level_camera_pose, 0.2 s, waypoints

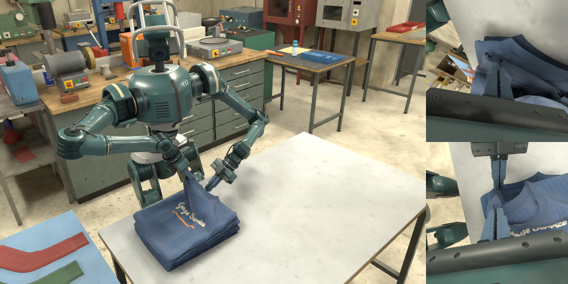R -125 751 1111, 38 88 28, 61 -1 -80, 3. L -52 844 1151, -68 68 -27, 59 29 -76, 2. Base. Camera 1724, -2 48 88, 100 4 0
R469688528538588528561499420003 L487711538432568473559529424002 B500500500

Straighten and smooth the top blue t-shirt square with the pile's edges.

R469688528538588528561499420000 L488712537430567476558533426001
